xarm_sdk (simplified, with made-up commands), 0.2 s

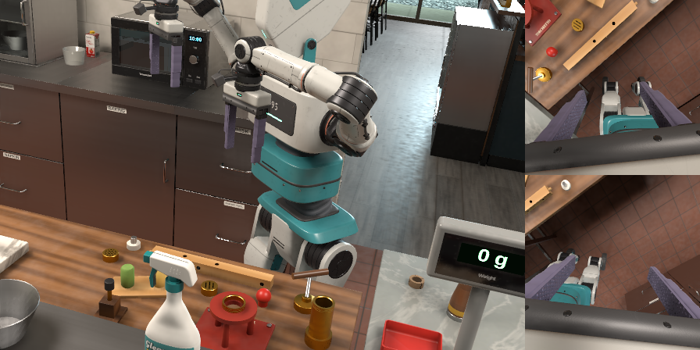R 365 -247 404, 0 0 -100, 0 -100 0, 128. L 318 121 309, 0 0 -100, 15 -99 0, 94. Camera 1078 1268 885, -53 -73 -42, -83 55 9
right.set_servo_cartesian([365.2, -246.5, 404.2, -180.0, -0.1, -0.1])
right.set_gripper_position(850)
left.set_servo_cartesian([318.3, 120.6, 308.9, 179.9, 0.2, 8.4])
left.set_gripper_position(623)

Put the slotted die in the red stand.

right.set_servo_cartesian([365.4, -246.3, 404.3, -180.0, -0.1, -0.2])
left.set_servo_cartesian([352.2, 147.4, 269.9, 179.9, 0.2, 17.9])
left.set_gripper_position(508)
